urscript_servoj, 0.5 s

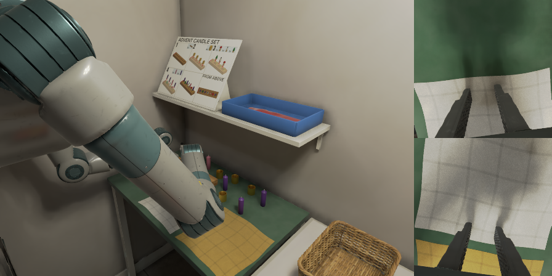R joints 30 10 -61 82 31 -90 -34, 505 -13 21, 0 0 -100, 100 1 0, 41. L joints 10 2 -11 91 4 -100 102, 510 186 20, 0 0 -100, 100 0 0, 42. Torso joints 915. Base. Camera -4 -648 705, 62 67 -41, 74 -68 0
servoj([0.5322, 0.1704, -1.0677, 1.4322, 0.5362, -1.5656, -0.5946]) # right
rq_move(172) # right
servoj([0.1744, 0.0406, -0.1960, 1.5836, 0.0752, -1.7432, 1.7724]) # left
rq_move(171) # left
set_torso([0.915])
set_base([0.000, 0.000, 0.0000])

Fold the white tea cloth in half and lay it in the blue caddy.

servoj([0.5296, 0.1658, -1.0701, 1.4104, 0.5323, -1.5475, -0.6011]) # right
servoj([0.1728, 0.0396, -0.1959, 1.5683, 0.0736, -1.7265, 1.7710]) # left
set_base([0.000, 0.000, -0.0004])
